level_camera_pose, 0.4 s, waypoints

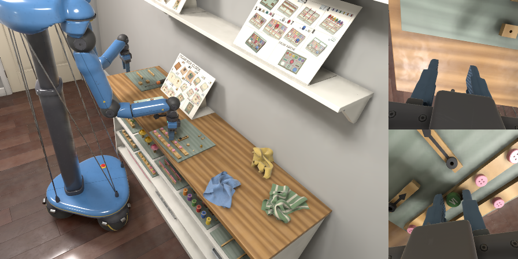R -34 1028 1236, 0 100 0, 14 0 -99, 28. L -409 958 1890, 4 100 6, 55 3 -83, 44. Base. Camera 1862, 6 61 79, 100 -10 0
R492757559500600500514500401028 L398739722504600506555503417044 B500500500

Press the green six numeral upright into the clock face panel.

R492757559500600500514500401000
